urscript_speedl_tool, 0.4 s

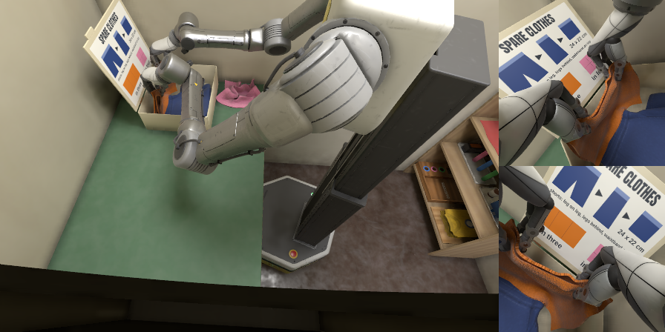R -358 725 900, -19 98 -1, -98 -19 -5, 3, tips 16 37 135, 26 55 136, 8 57 136, -11 50 130. L -345 716 757, -17 98 10, 85 20 -49, 2, tips 16 -36 135, 25 -55 136, 7 -54 137, -11 -52 131. Base. Camera 1654, 3 87 50, 100 -3 0

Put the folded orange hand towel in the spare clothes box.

speedl(in_tool([0.004, -0.053, 0.002, 0.02, 0.00, -0.01]), a=5) # right
rq_move(255) # right
set_thumb([0.000, 0.000, 0.000]) # right
set_index([0.000, 0.000, 0.000]) # right
set_middle([0.000, 0.000, 0.000]) # right
set_ring([0.000, 0.000, 0.000]) # right
speedl(in_tool([0.021, 0.044, 0.008, -0.03, 0.01, 0.00]), a=5) # left
rq_move(255) # left
set_thumb([0.000, 0.000, 0.000]) # left
set_index([0.000, 0.000, 0.000]) # left
set_middle([0.000, 0.000, 0.000]) # left
set_ring([0.000, 0.000, 0.000]) # left
set_base([0.000, 0.000, 0.000])
